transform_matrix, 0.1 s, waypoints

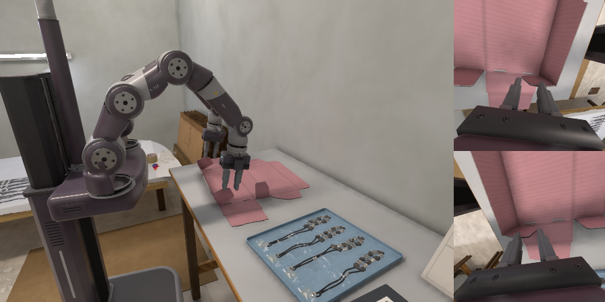R 439 -152 77, -19 0 -98, 98 2 -19, 32. L 433 177 76, -20 0 -98, -98 -2 20, 34. Base. Camera 229 -939 503, 23 91 -34, 97 -26 -3
right matrix: -0.018 0.981 -0.191 0.439 1.000 0.017 -0.002 -0.152 0.001 -0.191 -0.982 0.077; gripper: 0.032
left matrix: 0.023 -0.979 -0.201 0.433 -1.000 -0.023 0.001 0.177 -0.005 0.201 -0.980 0.076; gripper: 0.034
base: 0.000 0.000 0.000

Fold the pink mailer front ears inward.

right matrix: -0.018 0.991 -0.131 0.447 1.000 0.018 -0.001 -0.153 0.001 -0.131 -0.991 0.069; gripper: 0.033
left matrix: 0.023 -0.992 -0.124 0.443 -1.000 -0.024 0.001 0.178 -0.003 0.124 -0.992 0.068; gripper: 0.033
